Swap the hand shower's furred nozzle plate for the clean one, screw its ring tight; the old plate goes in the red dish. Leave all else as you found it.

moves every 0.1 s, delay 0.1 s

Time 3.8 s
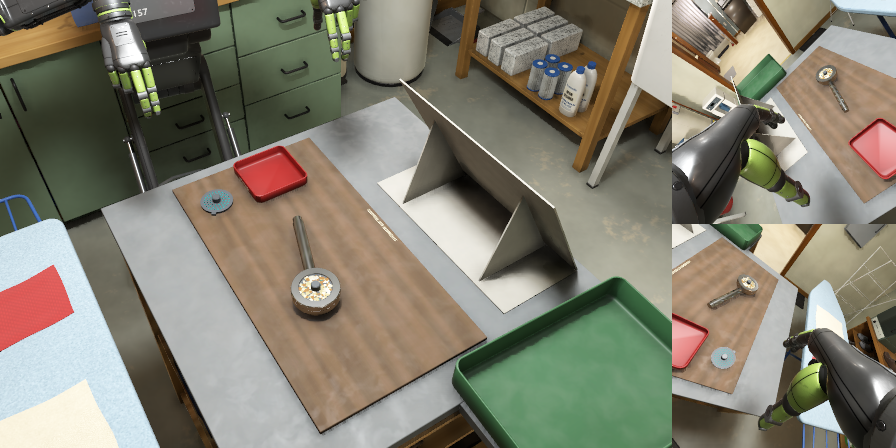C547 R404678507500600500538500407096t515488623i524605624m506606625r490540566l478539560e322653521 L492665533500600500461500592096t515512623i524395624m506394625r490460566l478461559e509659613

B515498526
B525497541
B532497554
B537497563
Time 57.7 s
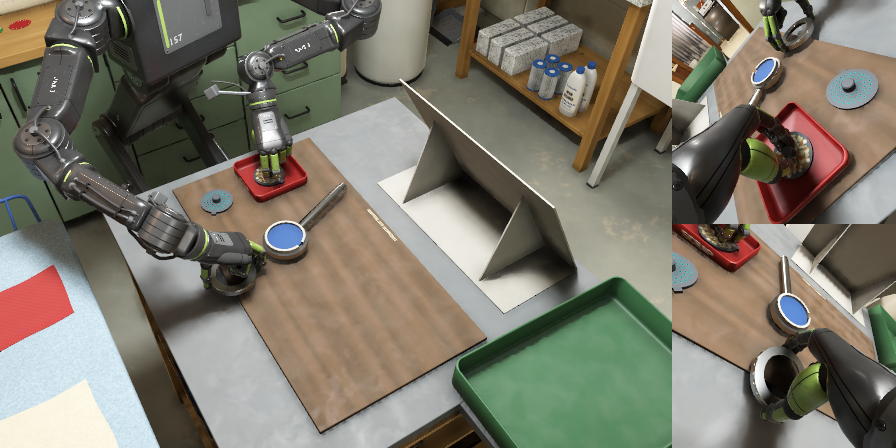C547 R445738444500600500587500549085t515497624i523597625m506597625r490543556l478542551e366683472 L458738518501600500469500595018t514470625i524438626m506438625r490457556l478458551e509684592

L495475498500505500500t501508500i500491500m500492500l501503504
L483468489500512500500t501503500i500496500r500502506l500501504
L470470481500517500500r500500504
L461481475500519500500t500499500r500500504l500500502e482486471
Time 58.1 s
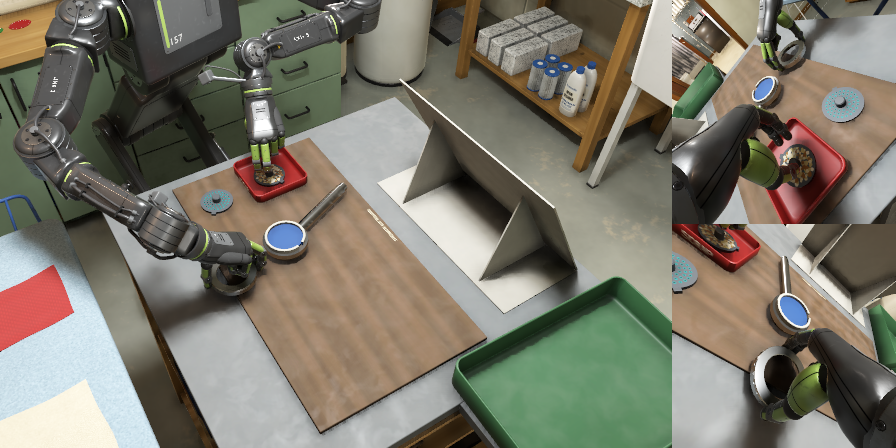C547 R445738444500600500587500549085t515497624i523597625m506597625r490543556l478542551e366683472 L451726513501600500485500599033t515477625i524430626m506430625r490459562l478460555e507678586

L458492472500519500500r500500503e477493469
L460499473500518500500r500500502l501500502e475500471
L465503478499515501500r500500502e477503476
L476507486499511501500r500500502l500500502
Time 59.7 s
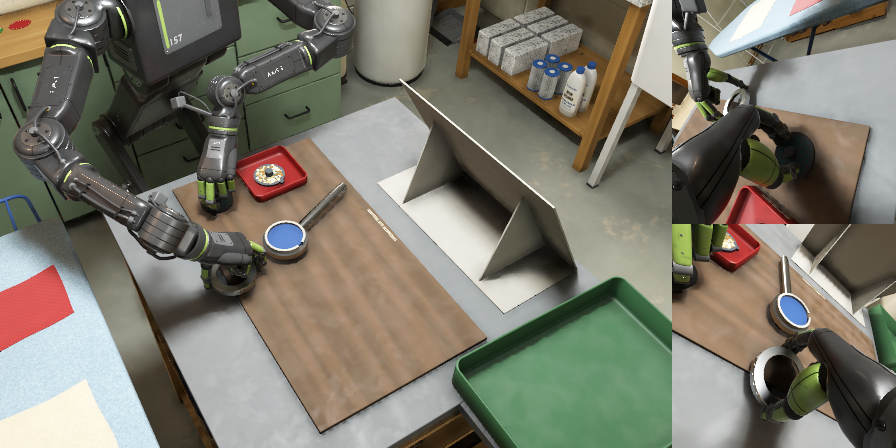C547 R445738444500600500587500549085t515497624i524597626m506597625r490543556l478542551e366683472 L431739498500600500519500598032t515477625i524430626m506430625r490459566l479460559e494685573

Rt501524501m500488500 L500501502
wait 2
Lt500488500i500512500m501512500
hold
Lt500490500i500507500m500508500
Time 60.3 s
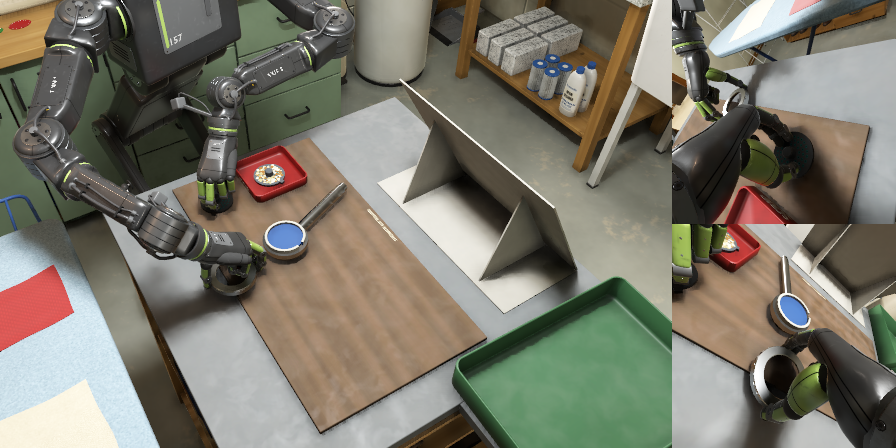C547 R445738444500600500587500549085t515497624i524597626m506597625r490543556l478542551e366683472 L431739498500600500519500598018t515470625i524437626m507438626r490459566l479460559e494685573

Lt502483495i498509497m499507497r500500498l500500499
Lt503471488i497514494m499512494r500500497l500500497
Lt504468485i497516493m499514492
L500495501500498500500t503472487i498515494m499512494r500500497
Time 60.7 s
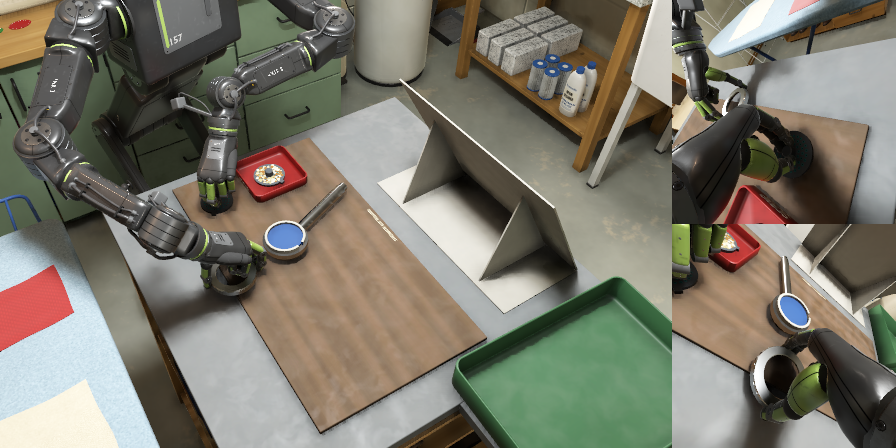C547 R445738444500600500587500549085t515497624i524597626m506597625r490543556l478542551e366683472 L431739498500600500519500598009t515465624i523441625m506441624r490459564l479460557e494685573

L500486501500495500500t503473488r500500497l501499498
Rt501523501i499488501 L502472499499489500500t503476490l501499498e499483495
L508460498500482500500t503479491i496514495m501511495r500500497l500499498
L517459494500478500500t503481492i496513495m501509496r500500497l500500498
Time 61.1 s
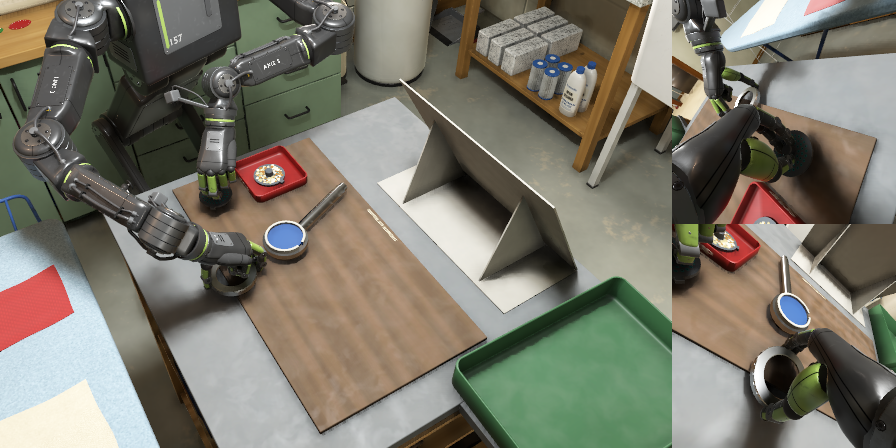C547 R445738444500600500587500549085t515497624i524597625m506597625r490543556l478542551e366683472 L433729497499600500502500600008t514464623i525441625m505442624r490459561l479459555e493679571

L528467489500477500500t502482494i497512496m501508497l500500498
L538478484500476499500t501484494i498511496m500507497r500499497l500500498
L544488481500476499500l500499498
Rt500522501i499489502m500489500 L545495480500476500500t501485495e497495497
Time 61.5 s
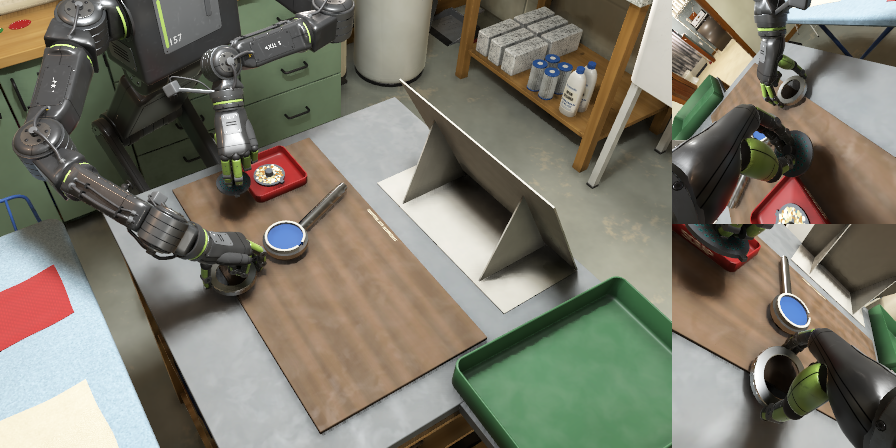C547 R445738444500600500587500549085t515497624i524597625m506597625r490543556l478542551e366683472 L448719490500600500466500594009t515464624i525440625m506442625r490459558l479459552e493674570

L545497480500476500500t501486495m500506497r499499499l500499499e495494495
Rt500521501 L542498482500478499500r499499499e493495494
Rt500523501i499487501m501488500 L538498485500480499500
Rt501526501i499486501m501487500 L531498488499484499500t502485495r500499499
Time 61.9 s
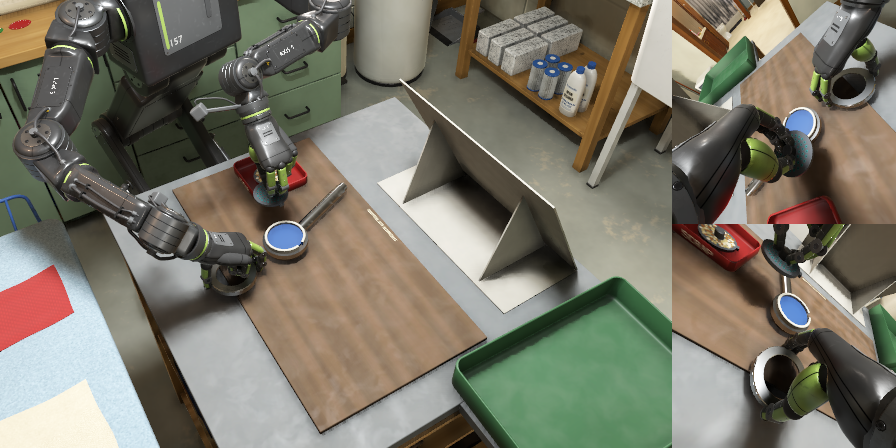C547 R445737444500600500587500549085t515497624i524597626m506597625r490543556l478542551e366683472 L467718482499600501437499577009t515465624i525441625m506442624r490458557l478458551e491671568

L522499491499488500500
L513498495500493500500t502484494i497512496m500507497
L505499499500497499500
hold
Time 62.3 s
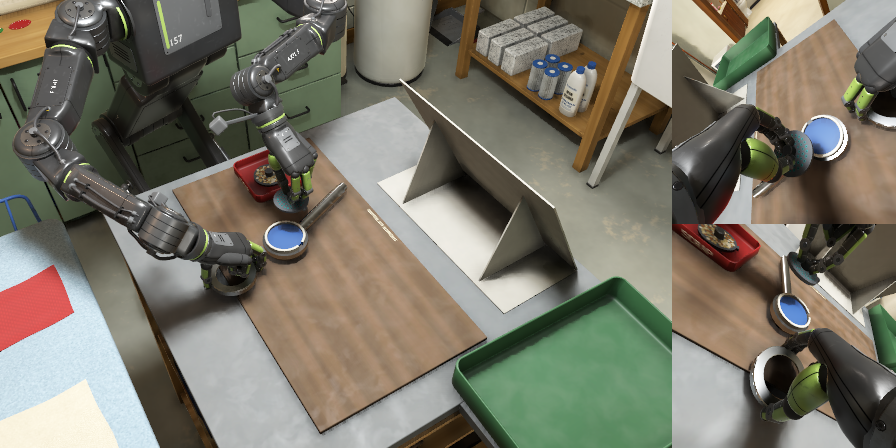C547 R445738444500600500587500549085t515497624i524596626m506597625r490543556l478542551e366683472 L474718479500600501428499569009t515465624i524441625m506442624r490457556l478458551e489672566

hold
Rt501525501i498487502
hold
hold
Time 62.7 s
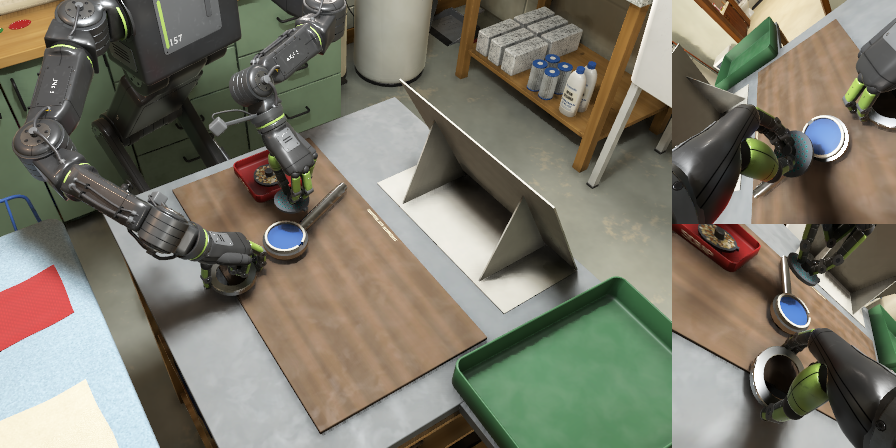C547 R445738444500600500587500549085t515497624i524597626m506597625r490543556l478542551e366683472 L474718479500600500427500569009t515465624i524441625m506442624r490457556l478458551e489672566

Rt501526501i499486501 L498502496499499500500t501485495i497511496m500506497
Rt501528500i499485501m500486499 L496507489499498500500
Rt501529500 L494513483499497499500
L492516479499496498500
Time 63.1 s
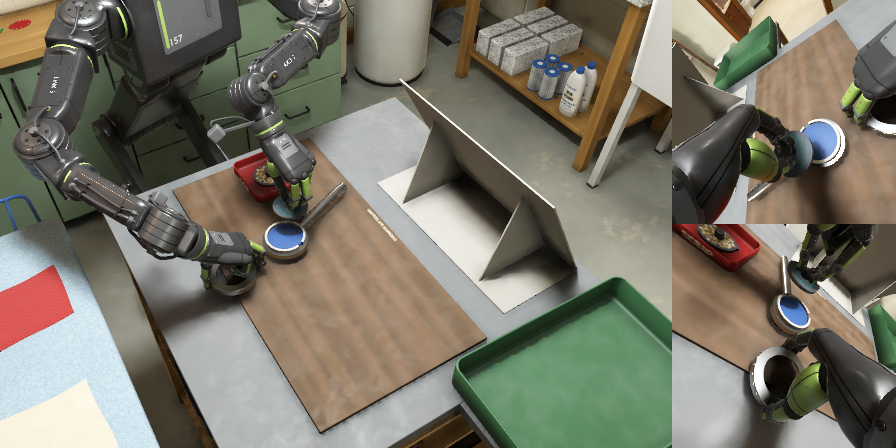C547 R445738444500600500587500549085t515497624i524596626m506597625r490543556l478542551e366683472 L472722474501600500426501567009t514465624i524441625m506442624r490457556l478458551e483673563

Rt501527500i498486501 L493515481499496498500
Rt501526500i498487501m500487499 L495513486499497499500
Rt501524501 L497511494
Rt501523501i499488501m500489500 L499508499499499499500
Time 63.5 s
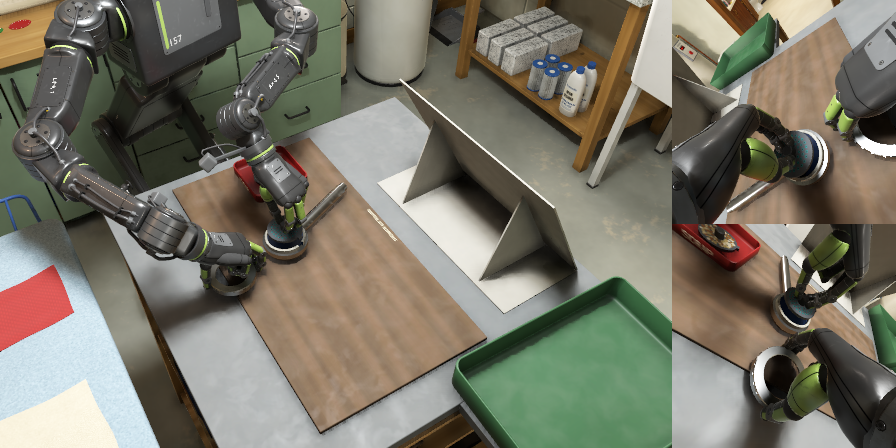C547 R445738444500600500587500549085t515497624i524597626m506597625r490543556l478542551e366683472 L470729467502600499423502563009t514465624i524441625m506442624r490457556l478458551e473677558

Rt501521501i499489501
Rt500520501i499490501m501490500 L500500502499500500500
Rt500519501m501491500
Rt500518501i499491501
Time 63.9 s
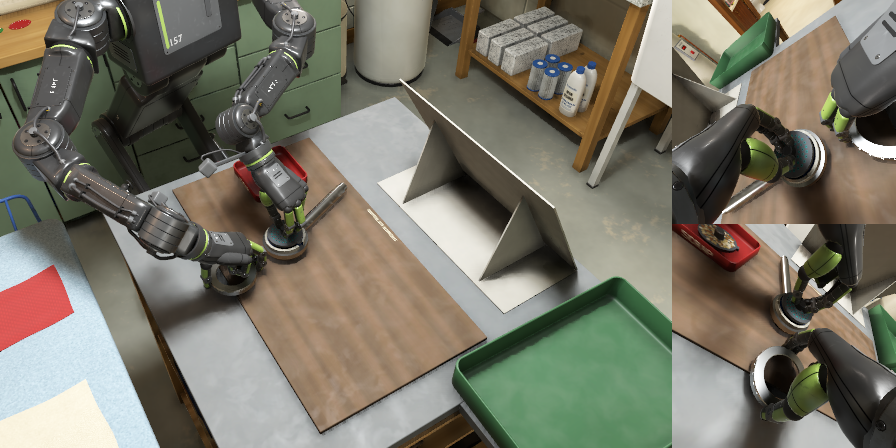C547 R445738444500600500587500549085t515497624i524597625m506597625r490543556l478542551e366683472 L470730467503600498422503563009t514465624i524441625m506442624r490457556l478458551e473677558

Rt500517501
Rt500516501m500492500
hold
Rt500515502i499492501
Rt500514502m501493500
Rt500513502i499493501
Rt500516501i499492501m501492500
Rt500521501i499490501m500490500
Rt500523501i499489501m500489500
hold
Rt500520501m500490500
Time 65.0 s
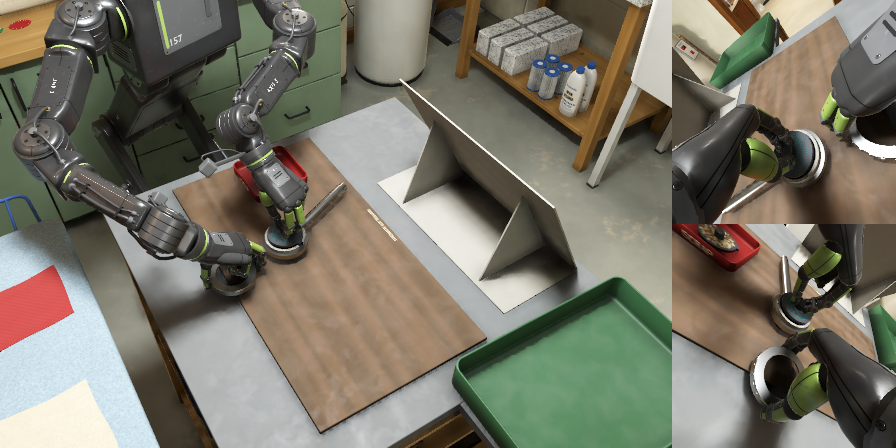C547 R445738444500600500587500549085t515497624i524597625m506597625r490543556l478542551e366683472 L470730467503600498422503563009t514465624i524441625m506442624r490457556l478458551e473677558

Rt500519501i499490501 L500499502501500500500
Rm500491500 L500501503
Rt500518501i499491501 L500502502
L501504502
Rt500517501 L500504502
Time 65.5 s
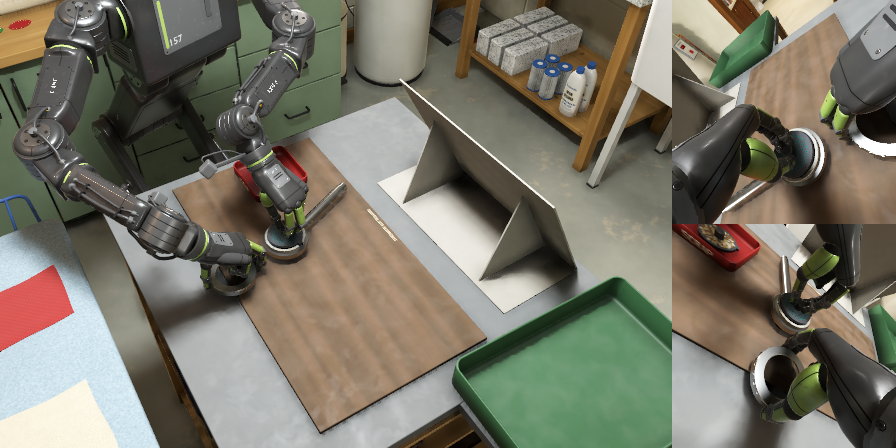C547 R445738444500600500587500549085t515497624i524597625m506597625r490543556l478542551e366683472 L470731467503600500422502563009t514465624i524441625m506442624r490457556l478458551e473678558

Rm501492500 L500503502
Rt500516501i499492501 Li498512495
hold
Rt500515501m500493500
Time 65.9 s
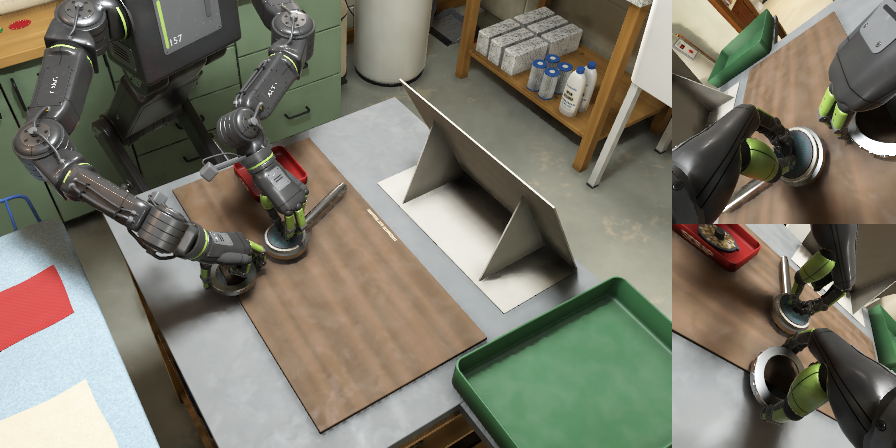C547 R445738444500600500587500549085t515497624i524597625m507597625r490543556l478542551e366683472 L470732467503600499422502563009t514465624i524441625m506442624r490457556l478458551e472679558

Ri499493501
Rt501514502 Lt501484494i497512495
Rt501513502m500494500
Rt500512502i499494501 Lt501491498i498506498m500503499
Rt500515501i499493501m500493500 L500500502500499500500t501500500i500500501m500501500
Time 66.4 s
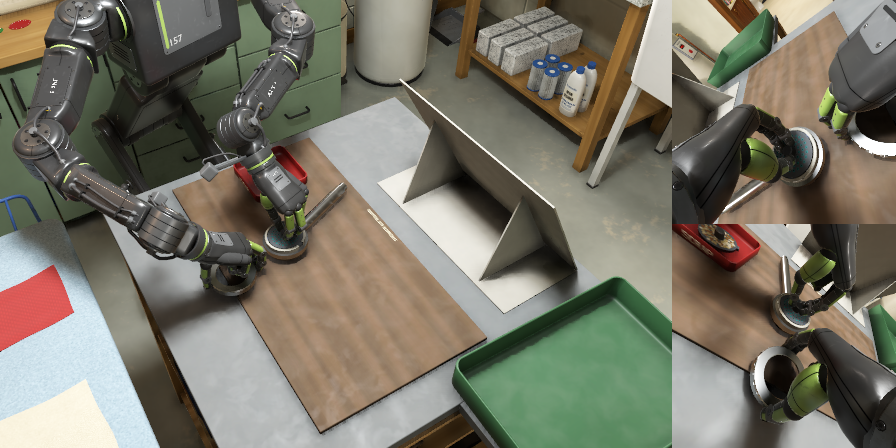C547 R445738444500600500587500549086t516496624i524597625m506597625r490543556l478542551e366683472 L470732467502600499422502563009t514465624i525441625m506442624r490457556l478458551e472679558

Rt500520501i499490501m500491500 Lt500502500i500498500m500498500
Rt500522501i499489502m500489500 L500500502500499500500t500504500i500496500m500496500
Lt500511500i500489499m500488500r500501502l500501501
Rt500519501m501490500 L499500502500499500500t500519500i501482499m500481500r500503503l500500503
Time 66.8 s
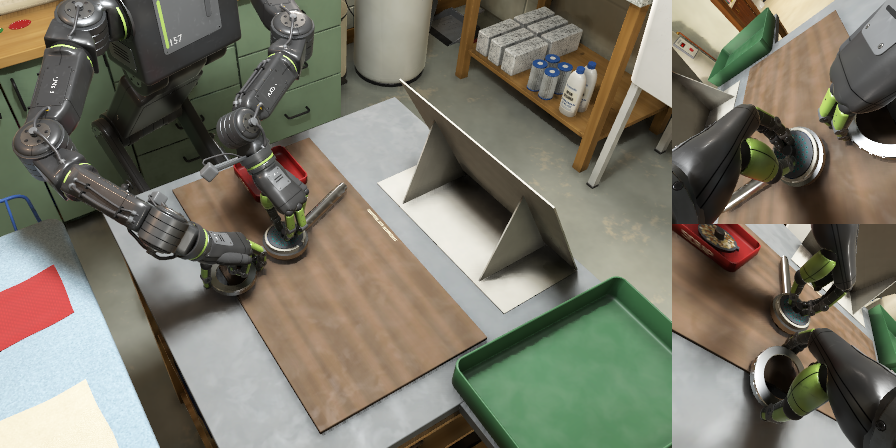C547 R445738444500600500587500549085t515497624i524597626m506597625r490543556l478542551e366683472 L471732467502600500422502562017t514468624i525436625m506437625r490457556l478458551e472679557

L500495503499499500500t501521500i499487500m500486500r500502506l500501503
Rt500520501 L500486504498500501500t501518500l501502506
L507481511495500503500t501506500m500499500r500500503e524491510
L517482523492500506500t500497500i500501500r500500502l500500503
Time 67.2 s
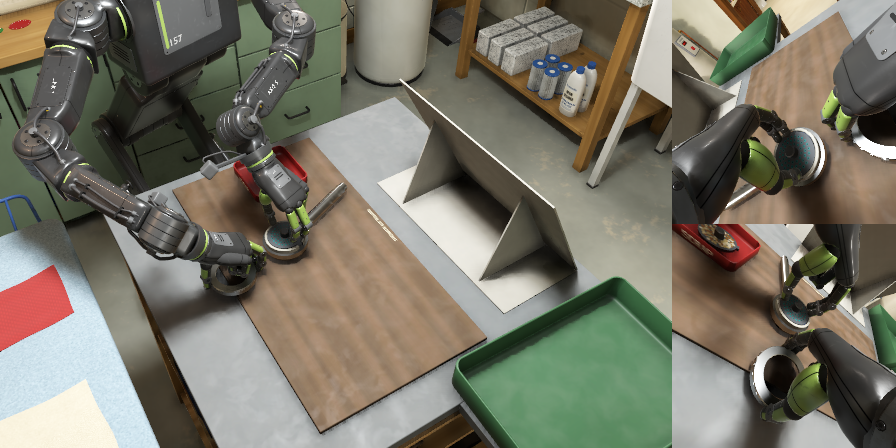C547 R445738444500600500587500549085t515497624i524597626m506597625r490543556l478542551e366683472 L471728468501600497421503561051t515489624i524423625m506423625r490460562l478460556e477676560

L525487534490500509500t500494501r500500502l500500502
L529492541488499511500r500500502
L530497543487499511500r500500502e552513554
L529500543488499511500r500500502e544514558
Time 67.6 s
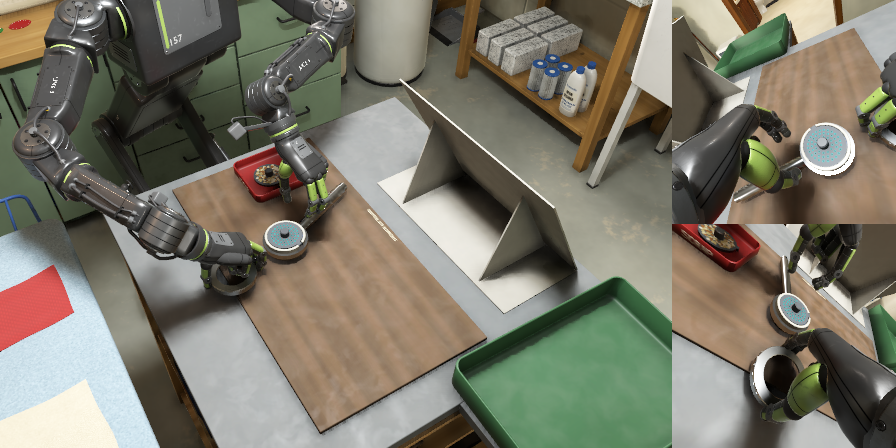C547 R446738444500600500587500549085t515497624i524597626m506597625r490543556l478542551e366683472 L481724482488597481420503560045t515484625i524424625m506423625r490460564l478460559e502680580

L527502541489499511500e535516558
L525505536489499510500e525517553
L520508529491499508500e516515543
L513510519494499506500
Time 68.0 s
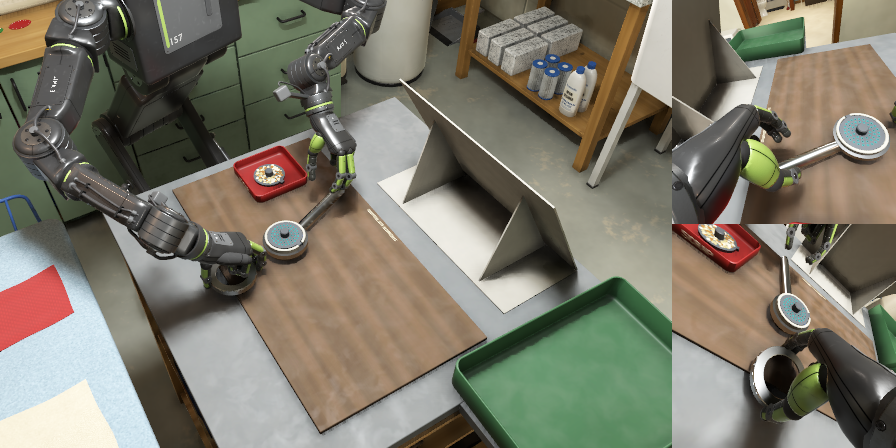C547 R445738444500600500587500549085t515497624i524597626m506597625r490543556l478542551e366683472 L492726498475590464419501558045t515483625i524424625m506423625r490460566l478461559e514687603

L507510510496500504500
hold
L500501502
hold
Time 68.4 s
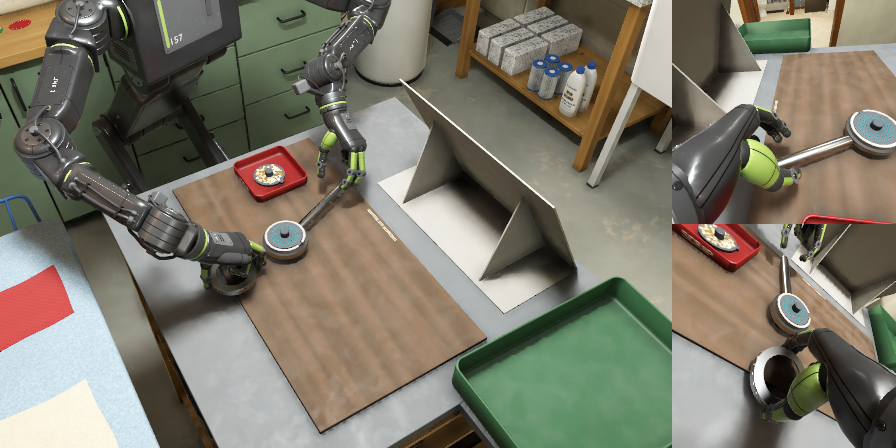C547 R445738444500600500587500549085t515497624i524597626m506597625r490543556l478542551e366683472 L495729501471587459419500558045t515483625i524424625m506423625r490460566l478461559e514689608

hold
R501487502500496500500 L500507501500499500500
R503476504500491500500 L500516501500498501500
R512469512500484500500 L500521501
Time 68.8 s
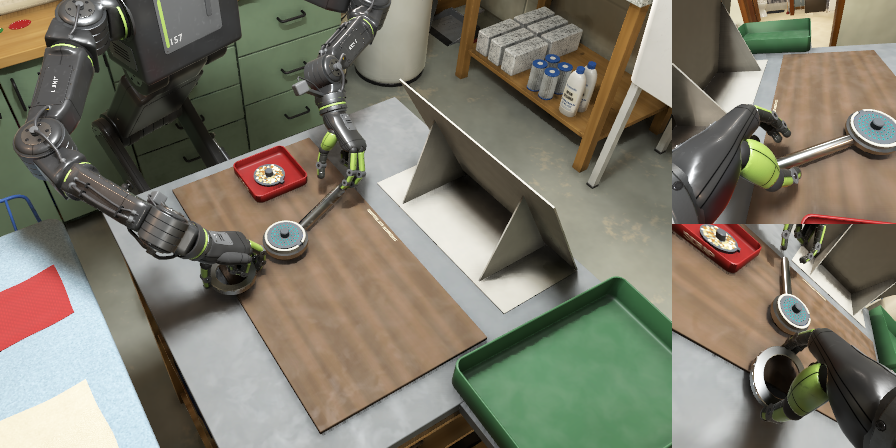C547 R446734444500600500585500553085t515497624i524597626m506597625r490543556l478542551e368681472 L494732501471587459418500558045t515483625i524424625m506423625r490460566l478461559e514692608

R523467521500478500500 L500520501
R532476530500475500500t501521501m500489500 L500515501
R537488535500475500500e550492508 L500509502
R536497533500477500500 L499503502
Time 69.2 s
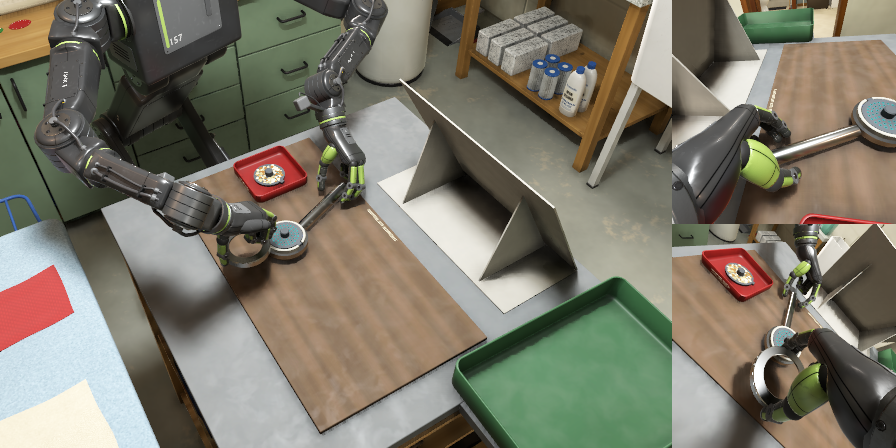C547 R457724454500600500563500578085t515497624i524597626m506597625r490543556l478542551e385677474 L495740501471586459418499557045t515483625i524424625m506423625r490460566l478461559e512696608

R531501529500479500500 Lm500500501
R522505522500484500500
R514506514500489500500 Lm500501501
R506504507
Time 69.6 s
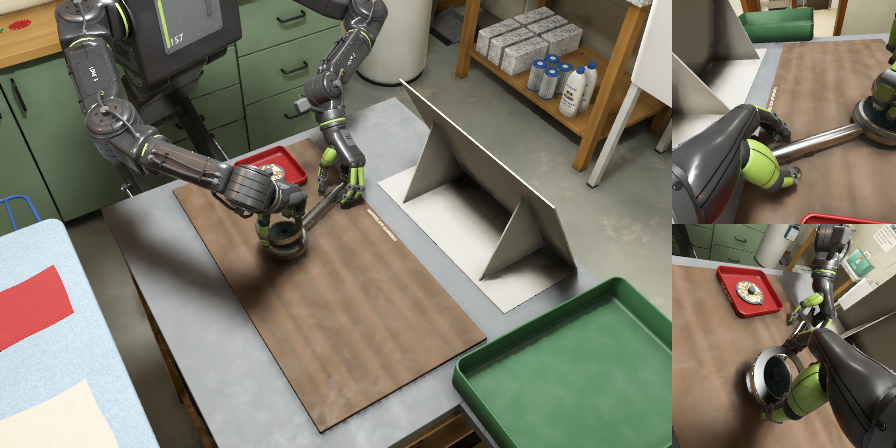C547 R469725465500600500539500592085t516497624i524597626m506597625r490543556l478542551e401677480 L495740501471586459418500557045t515483625i524424625m506423625r490460566l478461559e512696608

hold
hold
hold
L499501501
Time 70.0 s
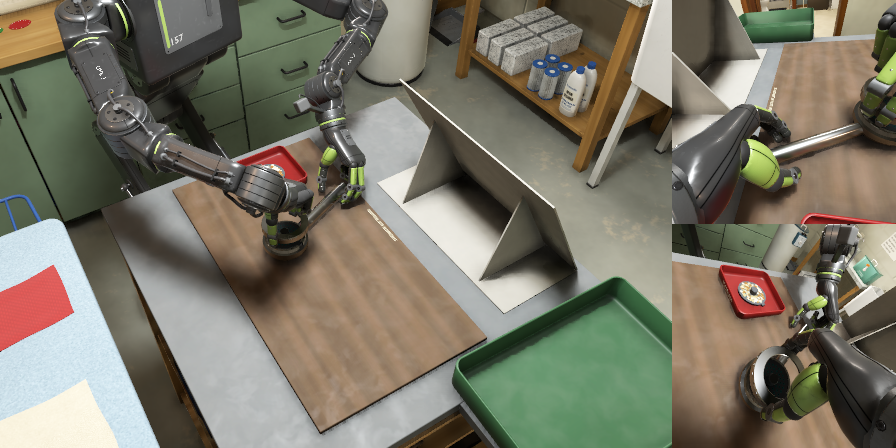C547 R470726466500600500536500593085t516497624i524597626m506597625r490543556l478542551e402677481 L495740501471586459418500557045t515483625i524424625m506424625r490460566l478461559e512696609

hold
Lt500493500i500506500m500506500
Lt500487500i500512500m500512500
Li500512500m500512500
L498501501t500488499i499511500m500513499
Lt500497499i499501500m499503499
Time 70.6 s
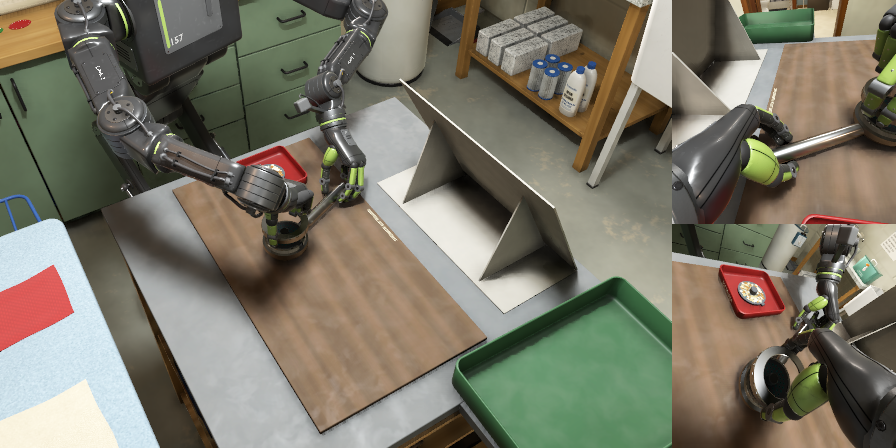C547 R470726466500600500537500593085t516497624i524597626m506597625r490543556l478542551e402677481 L495740501472586458418500557024t515472625i524435625m507431626r490460566l478461559e512696609

Lt500491497i499503499m499504498r500500498l501500499
Lt501485495i499507497m499505497r500500497l501500497
Lt502482494i499510497m499508497
R499500502 Lr500500497
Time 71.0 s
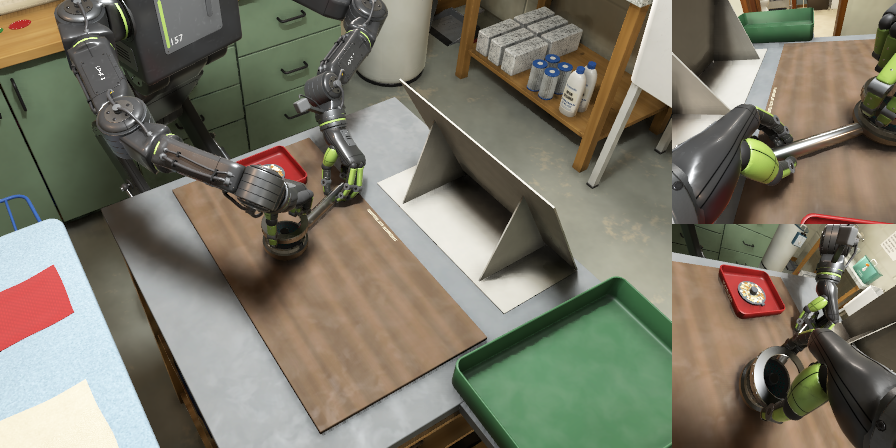C547 R470726466500600500537500593085t516497624i524597626m506597625r490543556l478542551e402677480 L495740501471586459418500557018t515468624i524436625m506434625r490460563l479460557e512696608

R498505501 Li498511497m500508497r500500497l500500498
R497511500 Ll500500498
R497512500 Lt501484495r500500497l500499498
R498510501
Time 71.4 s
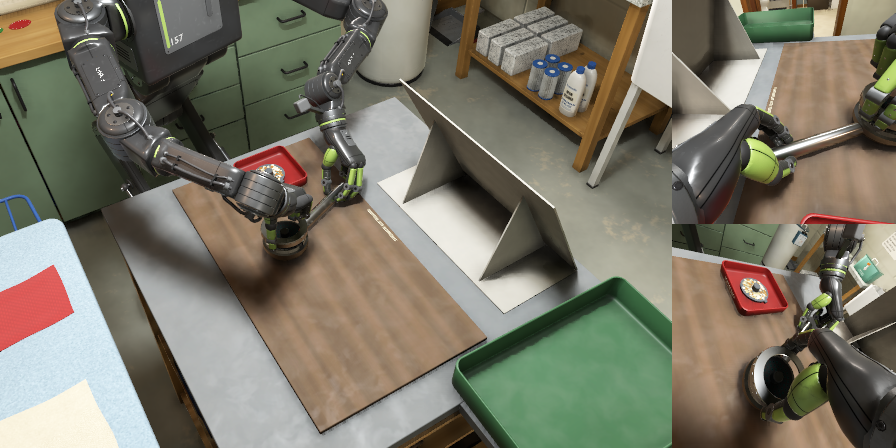C547 R469730466500600500537500593085t516497624i524597626m506597625r490543556l478542551e402680481 L495740501471586459418500557018t515468624i523436625m507435624r490460560l479460554e512696608

R499507502 Lm499508498r500499497l500499498
R500504502
R500502501499502500500
R499500501499506500500 Lr500499498l500499498
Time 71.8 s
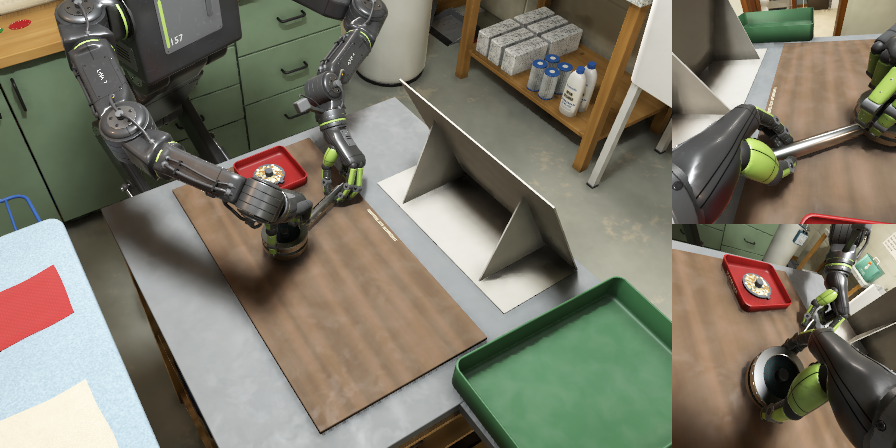C547 R470733466500600500539500592085t516497624i524597626m506598625r490543556l478542551e401681481 L495740501471586459418500557018t515468624i523436625m506435625r490459558l478459552e512696608

R498499501500513500500
R498499501500520500500e473503490
R499499501499533500500 Lr499498499
R499499501499544500500e451501486
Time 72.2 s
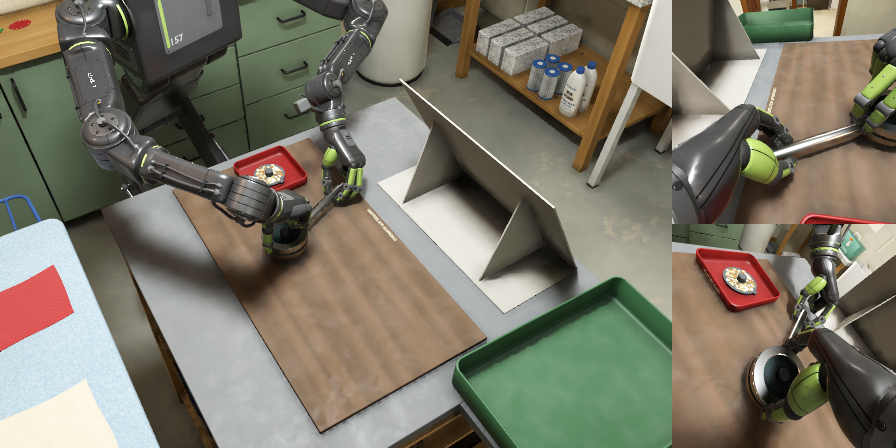C547 R470733466500600500565500576085t515497624i524597626m506598625r490543556l478542551e389683476 L495740501471586459418500557018t515468624i523436625m506435625r490458556l478458551e512696608

R499499502499546500500
R499499502499544500500
R500499502499541500500
R500499502499538500500e483488497
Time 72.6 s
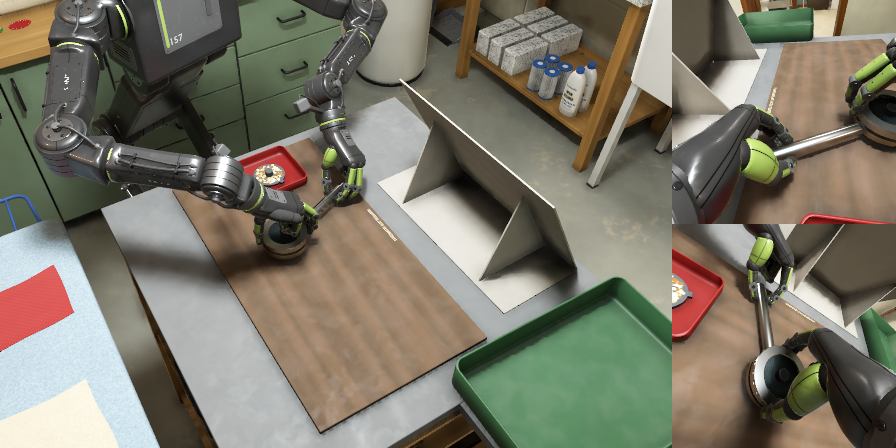C547 R469733466500600500598500520085t515497624i524597626m506598625r490543556l478542551e373681472 L495740501471586459418500557018t515468624i523436625m506435625r490457556l478458551e512696608

R500499502499537500500
R500499501499537500500
R500499501500537500500
R501499501500539500500
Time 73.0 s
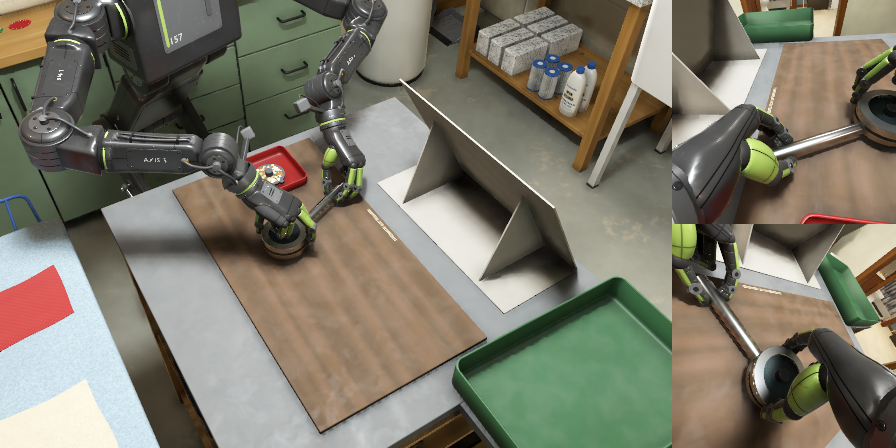C547 R469733466500600500591500458085t515497624i524597626m506598625r490543556l478542551e370677472 L495740501471586459418500557018t515468624i523436625m506435625r490457556l478458551e512696608

R501499501500544500500
R501498501500548500500
R501498501499550500500
R502498501499551500500
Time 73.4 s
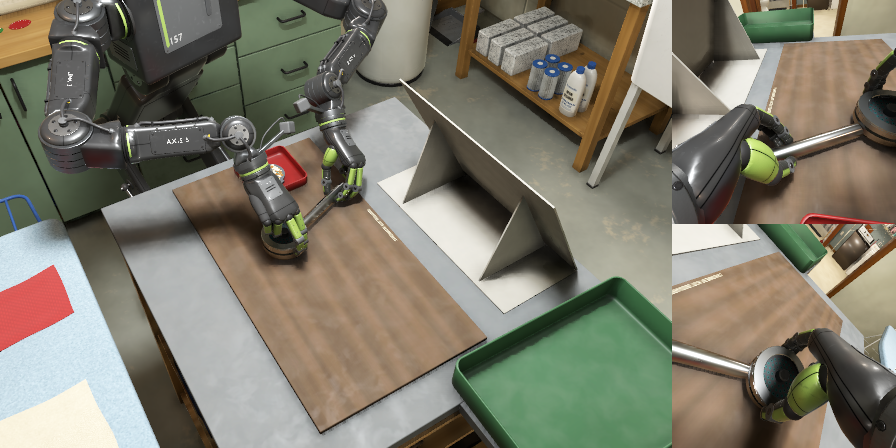C547 R470733466501600500549500413085t515497624i524597626m506598625r490543556l478542551e381680474 L495740501471586459418500557018t515468624i523436625m506435625r490457556l478458551e512696608

R502498501500551500500e547505514
R501498501500551500500
R500498501500551501500
R500498502501550501500e544494521
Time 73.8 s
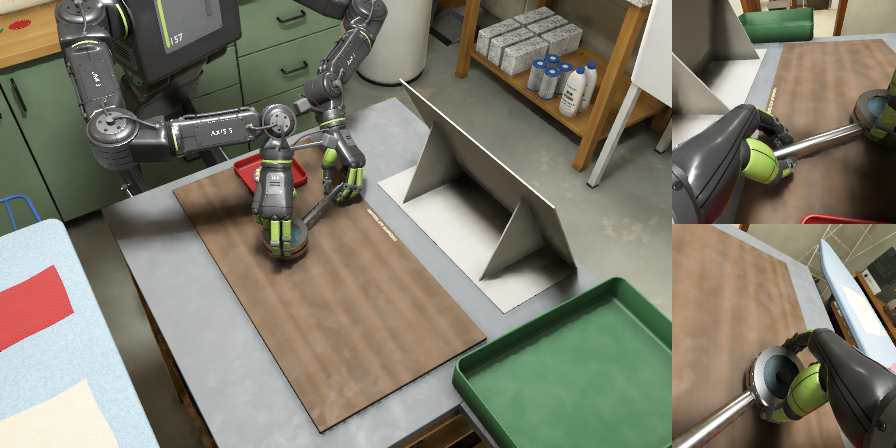C547 R470733466501600499474500404085t515497624i524597626m506598625r490543556l478542551e400684481 L495740501471586459418500557018t515468624i523436625m506435625r490457556l478458551e512696608

R500499502501550501500e544479522
R500498501500550501500e543476526
R500497501500546500500
R500497501500542499500e532497528
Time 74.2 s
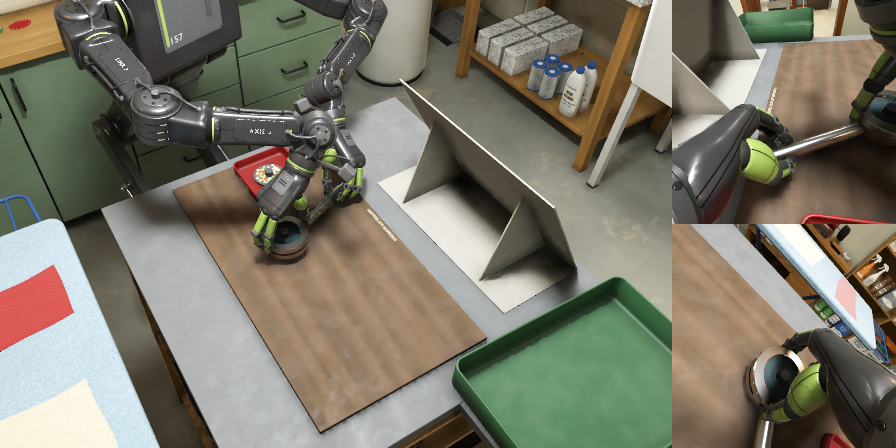C547 R470733466500600499416500446085t515497624i524597626m506598625r490543556l478542551e417677491 L495740501471586459418500557018t515468624i523436625m506435625r490457556l478458551e512695608

R499498501500530499500
R499497501500513500500
hold
hold
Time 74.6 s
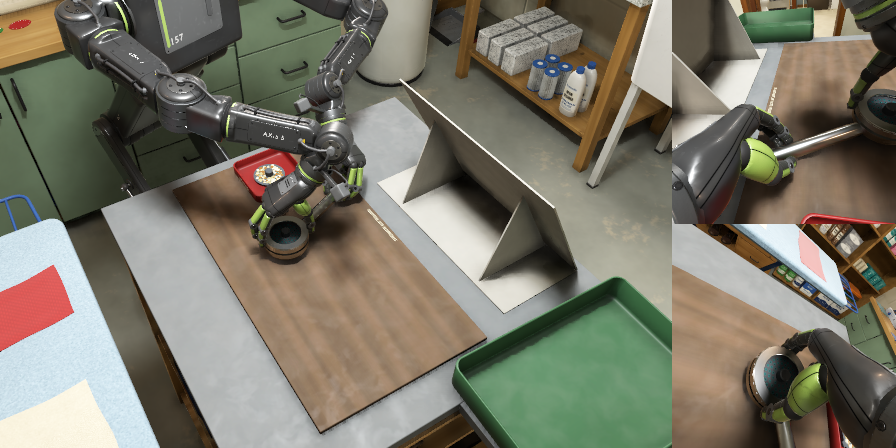C547 R470733466500600500404500472085t515497624i524597626m506598625r490543556l478542551e424676497 L495740501471586459418500557018t515468624i523436625m506435625r490457556l478458551e512696608

Ri498489501
Rt500510501i499495501m500495500
R499498501500499499500t500499500i500501500m500501500
Rt500498500i500502500m500502500
R498498502500496500500t500496500i500504500m500504500
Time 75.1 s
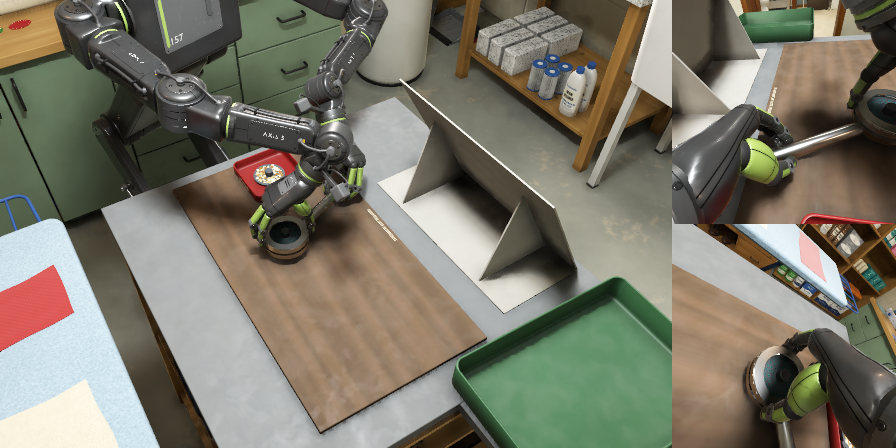C547 R470733466500600500404500471088t516496624i524599626m506599625r490543556l478542551e423676496 L495740501471586459418500557018t515468624i523436625m506435625r490457556l478458551e512696608

R498498502500481500500t500491498i500506499m500508500r500498502l500499501e487495486 Lt500484495m500506498
R498499501500467500500i500505499m500507500r500499504l500499503
R498500500500459500500t500495499m500504500r500498507l500499503
R499499500500453500500l501498506e469489476
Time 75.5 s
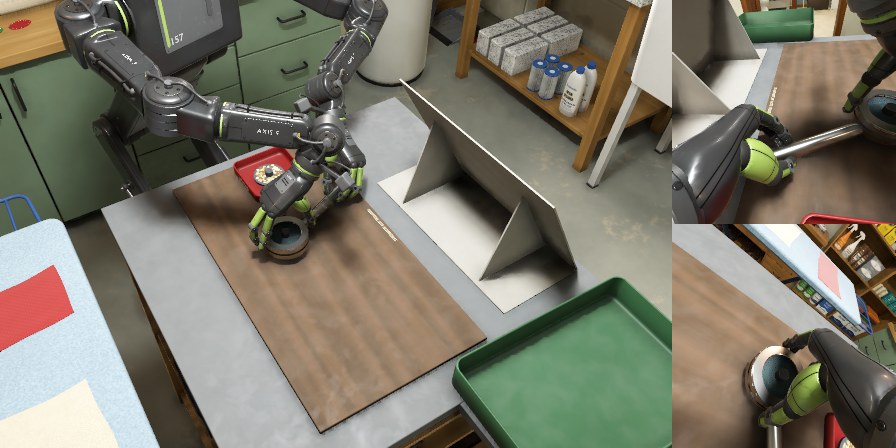C547 R470733466500600499420500439096t515488623i524605625m506607625r490542558l478541553e414674488 L495740501471586459418500557018t515469624i523436625m506435625r490457556l478458551e512696608

R499499500501449500500r500500504l501499504
R499499501501447501500r500500502l500500503
R499499501500448500500r500500502l500500502e461489480
R499499501500448500500
